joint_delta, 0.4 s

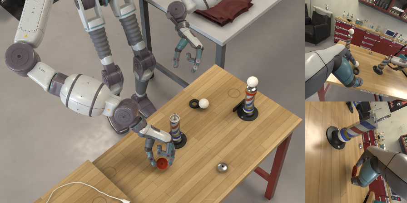R joints 70 46 -73 87 36 -29 -14, 823 -230 44, 49 -26 -83, 49 87 2, 24, tips 21 28 153, 22 90 155, 9 55 79. L joints 88 52 -121 134 159 75 -11, 519 81 144, 43 -64 -64, -83 -56 0, 39, tips 22 -17 154, 21 -98 155, 9 -54 93. Torso joints 485. Base. Camera 1676 -664 1565, -57 28 -77, 51 86 -6

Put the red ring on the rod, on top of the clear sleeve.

R509478530474560416573485t501509498i501490498m500500500 Lt500501500i500500500m500499500 B500500500
